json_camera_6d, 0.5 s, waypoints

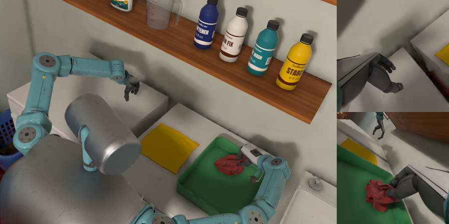R 294 201 1382, -27 44 86, -34 -88 34, 2, tips 14 34 125, 21 50 126, 1 52 126. L -175 -79 1552, -13 73 67, -47 55 -69, 46, tips 15 -17 125, 21 -77 125, 4 -78 125. Base. Camera 1982, 14 -73 -67
{"right": {"position": [0.294, 0.201, 1.382], "rotation": [-0.902, 0.193, -0.387, -0.335, -0.877, 0.344], "gripper": 0.002, "thumb": [0.014, 0.034, 0.125], "index": [0.021, 0.050, 0.126], "middle": [0.001, 0.052, 0.126]}, "left": {"position": [-0.175, -0.079, 1.552], "rotation": [0.874, 0.405, -0.269, -0.468, 0.552, -0.690], "gripper": 0.046, "thumb": [0.015, -0.017, 0.125], "index": [0.021, -0.077, 0.125], "middle": [0.004, -0.078, 0.125]}, "base": [0.000, 0.000, 0.000]}

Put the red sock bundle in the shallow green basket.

{"right": {"position": [0.303, 0.243, 1.399], "rotation": [-0.918, 0.164, -0.360, -0.267, -0.928, 0.259], "gripper": 0.000, "thumb": [0.020, 0.074, 0.105], "index": [0.018, 0.024, 0.112], "middle": [0.005, 0.039, 0.118]}, "left": {"position": [-0.175, -0.079, 1.552], "rotation": [0.874, 0.405, -0.268, -0.468, 0.552, -0.690], "gripper": 0.046, "thumb": [0.015, -0.016, 0.125], "index": [0.021, -0.077, 0.125], "middle": [0.004, -0.078, 0.125]}, "base": [0.000, 0.000, 0.000]}
